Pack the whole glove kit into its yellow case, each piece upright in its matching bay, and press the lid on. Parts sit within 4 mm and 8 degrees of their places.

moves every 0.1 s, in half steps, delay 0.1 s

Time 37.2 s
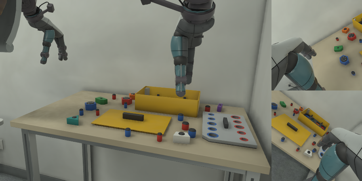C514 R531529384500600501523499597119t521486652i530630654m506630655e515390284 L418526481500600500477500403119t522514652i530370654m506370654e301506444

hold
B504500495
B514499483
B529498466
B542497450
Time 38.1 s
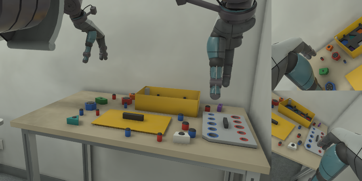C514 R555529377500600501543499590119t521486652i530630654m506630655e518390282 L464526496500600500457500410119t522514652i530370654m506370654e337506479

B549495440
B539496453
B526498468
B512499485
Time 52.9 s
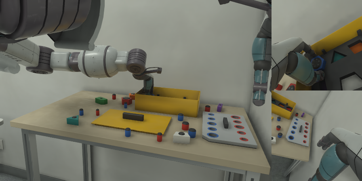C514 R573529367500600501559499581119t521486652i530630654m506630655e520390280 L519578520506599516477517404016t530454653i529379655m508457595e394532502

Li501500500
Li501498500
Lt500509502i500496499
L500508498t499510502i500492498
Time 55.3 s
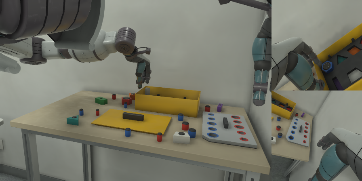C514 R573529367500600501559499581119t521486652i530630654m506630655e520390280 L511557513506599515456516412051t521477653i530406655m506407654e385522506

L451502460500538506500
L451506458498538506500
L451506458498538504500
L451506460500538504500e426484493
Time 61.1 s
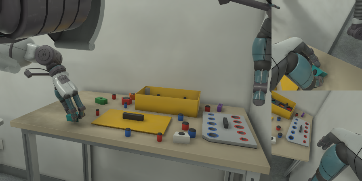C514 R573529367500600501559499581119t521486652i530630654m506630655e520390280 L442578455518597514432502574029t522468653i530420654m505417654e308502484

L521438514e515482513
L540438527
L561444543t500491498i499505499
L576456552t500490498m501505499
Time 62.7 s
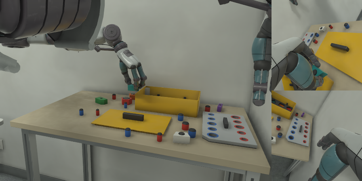C514 R573529367500600501559499581119t521486652i530630654m506630655e520390280 L503557497518598513433502574029t521468653i530420655m506417655e365504508

L590508563e594506505
L590510563e596506501
L590510563502500498500e599508495
L582508556e593504493
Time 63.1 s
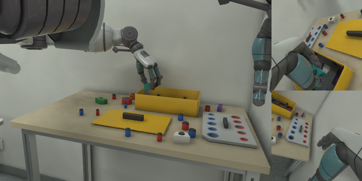C514 R573529367500600501559499581119t521486652i530630654m506630655e520390280 L522559510518598512434503575028t521468653i530420655m506417655e385505509

L573508548e583502490
L555508538502500500500e567502489
L538506529e549500492
L521504518
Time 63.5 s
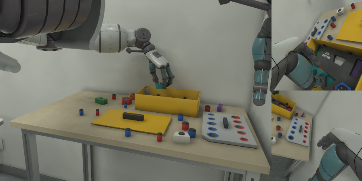C514 R573529367500600501559499581119t521486652i530630654m506630655e520390280 L536560520518598512434503575028t521468653i530420655m506417655e403506507

L507502509502500498500
hold
hold
hold
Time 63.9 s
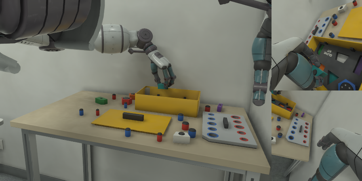C514 R573529367500600501559499581119t521486652i530630654m506630655e520390280 L538560521519597513434503575028t521468653i530420655m506417655e407506507

L496488498
L488476497
L468468496
L444472492500502502500
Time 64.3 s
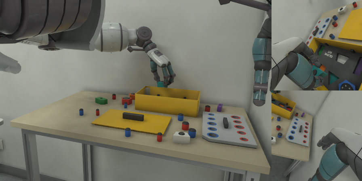C514 R573529367500600501559499581119t521486652i530630654m506630655e520390280 L537558521519597513434503575028t521467653i530420655m506417655e405506507

L421480488498504502500
L403492487498504502500e409492511
L393506486498504502500
L391510484498504502500
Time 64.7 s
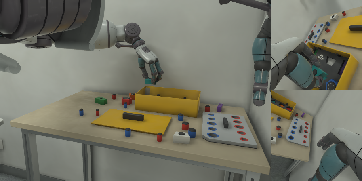C514 R573529367500600501559499581119t521486652i530630654m506630655e520390280 L519554518518598513436502577028t521467653i530420655m506417655e390504509

L391518482496504504500
L393520482e398504490
L393522484498504504500e399502486
L393524484e401500483
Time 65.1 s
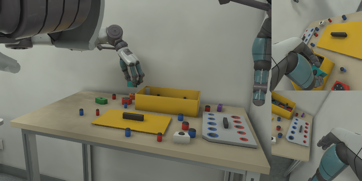C514 R573529367500600501559499581119t521486652i530630654m506630655e520390280 L499557515517598511437502578028t521467653i530420655m506417655e368505509

L393528484496504504500e403502479
L393528484e406500475
L393530484498504504500e406500471
L395528484498504502500e412494469
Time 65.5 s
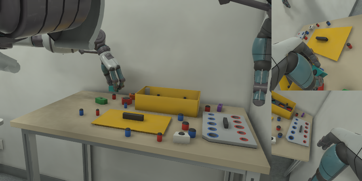C514 R573529367500600501559499581119t521486652i530630654m506630655e520390280 L477562512516598510439502579028t521467653i530420655m506417655e347505504

L397530484498504504500
L399530484498504504500
L411528487
L427524489498502502500
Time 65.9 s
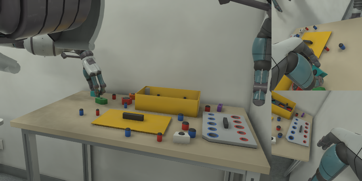C514 R573529367500600501559499581119t521486652i530630654m506630655e520390280 L453569508515599509441501581028t521467653i530420655m506417655e329504497

L446516492498502502500
L464510495
L484506497
L496504498
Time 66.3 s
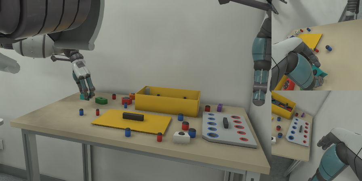C514 R573529367500600501559499581119t521486652i530630654m506630655e520390280 L443572506514599508442502581028t521467653i530420655m506417655e319503492

hold
hold
L498508502498500502500
L498518504
L498526502498500502500
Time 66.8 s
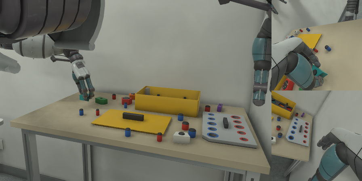C514 R573529367500600501559499581119t521486652i530630654m506630655e520390280 L442573506514599507442502581028t521467653i530420655m506417655e319503491

L500526502
L500524500
L500522500e504500502
L500518500
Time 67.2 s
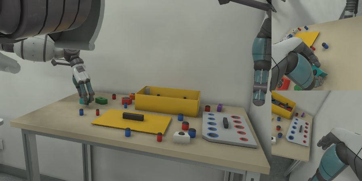C514 R573529367500600501559499581119t521486652i530630654m506630655e520390280 L442578507513599506442502581028t521467653i530420655m506417655e320505492

L500514500
L500510498
L500504500
hold
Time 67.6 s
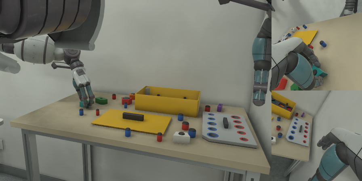C514 R573529367500600501559499581119t521486652i530630654m506630655e520390280 L442582506513599506442502581028t521467653i530420655m506417655e320505492

L500500500
Lt500492498i500504499m501504499
Lt500497500i500501500m500501500
Lt500501500i500499500m500499500
hold
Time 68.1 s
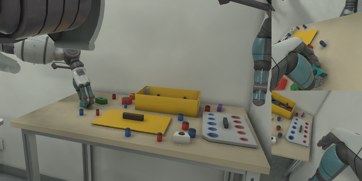C514 R573529367500600501559499581119t521486652i530630654m506630655e520390280 L442582506513599507442502581030t521468653i530420655m506417655e320505492

Lt500501500i500499500m500499500
Lt500501500i500499500m500499500
Lt500503500i500497500m500497500
Lt500506500i499490500m500493500
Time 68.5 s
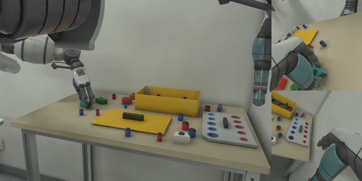C514 R573529367500600501559499581119t521486652i530630654m506630655e520390280 L442582506513599507442502581032t521470654i530418655m505415655e320505492

Li499488500m500491500
Li500493500m500496500
Li500499500
hold
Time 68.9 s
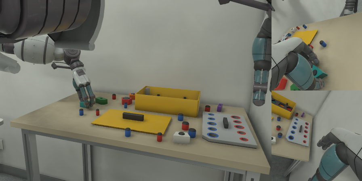C514 R573529367500600501559499581119t521486652i530630654m506630655e520390280 L442582506513599507442502581047t521475653i530407655m505407655e320505492

L500498500
L500488500
L500474500
L500466500
L500466500
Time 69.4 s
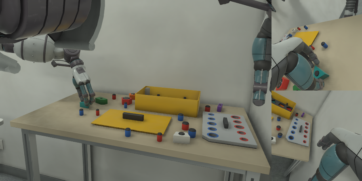C514 R573529367500600501559499581119t521486652i530630654m506630655e520390280 L442578507513599507442502581047t521475653i530409655m505408655e320505492

L500478500
hold
L500500500
hold
Lt499508500i500504500m500504500
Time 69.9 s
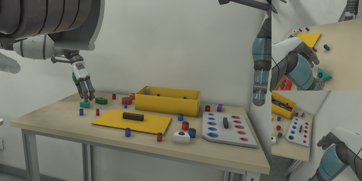C514 R573529367500600501559499581119t521486652i530630654m506630655e520390280 L442575506513599507442502581047t521475653i530409655m505408655e319503492

Lt499510500i501503501m500503501
Lt499510500i501503501m500503501
Lt499510500i500503501m500503501
Lt499508500
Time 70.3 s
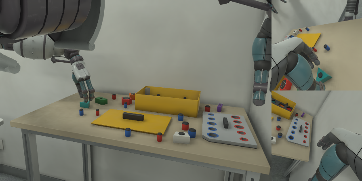C514 R573529367500600501559499581119t521486652i530630654m506630655e520390280 L442574506513599507442502581052t520484654i531412656m505411656e319503492

Lt499506499i500503500m500503500
Lt499505500i500504500m500504500
Li500504500m500504500
Lt500502500i500504500m500504500
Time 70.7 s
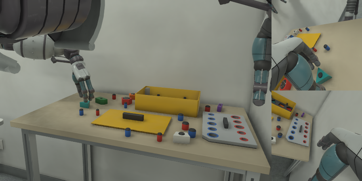C514 R573529367500600501559499581119t521486652i530630654m506630655e520390280 L442575506513599507442502581057t518494653i530416656m506416656e319503492

Lt500501499i500505499m500505499
Lt500501500i500505499m500505499
Li500505499m500505499
Li500504499m500504499
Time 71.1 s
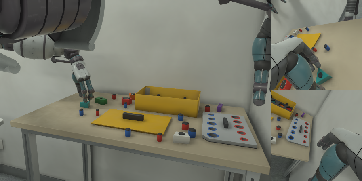C514 R573529367500600501559499581119t521486652i530630654m506630655e520390280 L442575506513599507442502581053t518495653i530421655m506421655e319503492

hold
L505496492506500498500
L511490485512498497500
L514488479516498497500
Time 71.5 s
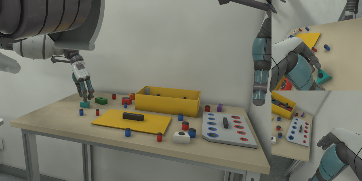C514 R573529367500600501559499581119t521486652i530630654m506630655e520390280 L442574506513599508442501581050t518496653i530425654m506425654e319503492

L511488481514500497500
L507494488508500497500
L502498496
hold
